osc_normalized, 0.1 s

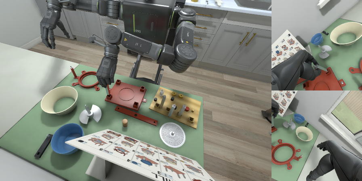R 413 -374 231, 0 0 -100, 100 -1 0, 96, tips 15 -12 123, 21 106 124, 4 106 125, -13 107 122, -28 104 102. L 523 -65 126, 0 0 -100, -100 0 0, 1, tips 15 -36 124, 16 -59 125, 7 -45 62, -10 -42 56, -22 -42 51. Base. Camera 866 191 562, -62 -19 -76, -32 95 3

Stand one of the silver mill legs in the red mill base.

[0.000, 0.000, 0.000, 0.000, 0.000, 0.000, -1.00, 0.000, 0.000, 0.000, 0.000, 0.000, 0.000, 0.000, 0.000, 0.000, 0.000, 0.000, 0.000, 0.000, 0.000, 0.000, -0.002, 0.003, -0.016, -0.007, -0.009, 0.014, 1.00, 0.000, 0.000, 0.000, 0.000, 0.000, 0.000, 0.000, 0.000, 0.000, 0.000, 0.000, 0.000, 0.000, 0.000, 0.000, 0.000, 0.000, 0.000]
